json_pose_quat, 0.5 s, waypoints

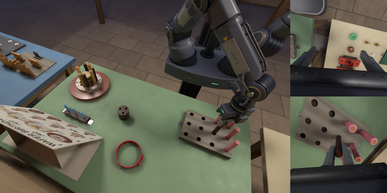R 438 81 131, 0 0 -100, -46 89 0, 17. L 331 439 264, 0 0 -100, 0 100 0, 110. Base. Camera 813 -168 659, -61 -16 -78, -28 96 3
{"right": {"position": [0.438, 0.081, 0.131], "rotation": [0.002, 0.236, -0.972, -0.001], "gripper": 0.017}, "left": {"position": [0.331, 0.439, 0.264], "rotation": [0.001, 0.000, -1.000, 0.001], "gripper": 0.110}, "base": [0.000, 0.000, 0.000]}

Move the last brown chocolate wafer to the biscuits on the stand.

{"right": {"position": [0.431, 0.005, 0.176], "gripper": 0.015}, "left": {"position": [0.331, 0.439, 0.265], "rotation": [0.000, 0.000, -1.000, 0.000]}}
